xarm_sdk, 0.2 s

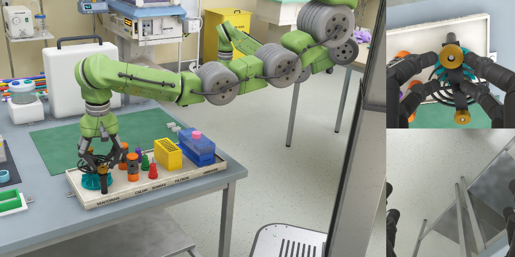R 443 -194 68, 0 0 -100, 1 100 0, 126, tips 18 -74 147, 18 74 147, -18 74 147, -18 -74 147. L 582 535 105, 5 -7 -100, 78 63 0, 28, tips 19 22 147, 18 -22 146, -18 -20 146, -18 20 146. Base. Camera 67 1344 650, 28 -86 -43, -95 -32 3
right.set_servo_cartesian([442.9, -193.9, 67.6, -180.0, -0.2, 179.5])
right.set_gripper_position(850)
right.move_thumb(18.4, -73.8, 146.7)
right.move_index(18.4, 73.7, 146.7)
right.move_middle(-18.4, 73.7, 146.7)
right.move_ring(-18.4, -73.7, 146.7)
left.set_servo_cartesian([581.6, 534.7, 105.3, -179.9, 4.8, 128.9])
left.set_gripper_position(189)
left.move_thumb(18.9, 21.9, 146.8)
left.move_index(18.4, -22.1, 146.4)
left.move_middle(-18.4, -19.9, 146.0)
left.move_ring(-18.4, 19.7, 145.7)
base.move(0.0, 0.0, 0.0)

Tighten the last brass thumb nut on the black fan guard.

right.set_servo_cartesian([442.8, -194.1, 67.5, -180.1, -0.3, 179.5])
left.set_servo_cartesian([586.3, 541.1, 104.9, -180.2, 5.2, 156.3])
left.set_gripper_position(188)
left.move_thumb(18.8, 21.9, 146.9)
left.move_index(18.4, -22.4, 146.1)
left.move_middle(-18.4, -21.0, 146.4)
left.move_ring(-18.4, 20.9, 146.0)
base.move(-0.1, 0.1, 0.0)
